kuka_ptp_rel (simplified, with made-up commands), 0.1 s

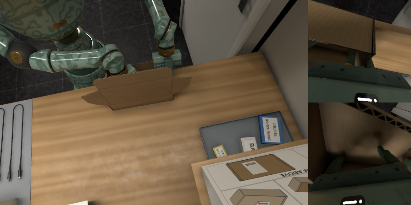R joints 58 -10 -71 53 55 -88 83, 542 72 817, 34 2 -94, -6 100 0, 103. L joints 40 29 -35 77 68 -77 15, 597 226 837, 42 -28 -87, 49 87 -5, 21. Torso joints 356. Base. Camera 879 -12 1578, -30 16 -94, 61 79 -6

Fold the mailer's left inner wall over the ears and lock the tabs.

R: GRIP(104.0)
L: PTP_REL {A1 0.15, A2 0.02, A3 0.14, A4 -0.33, A5 0.86, A6 -0.23, A7 -0.28}
L: GRIP(10.7)
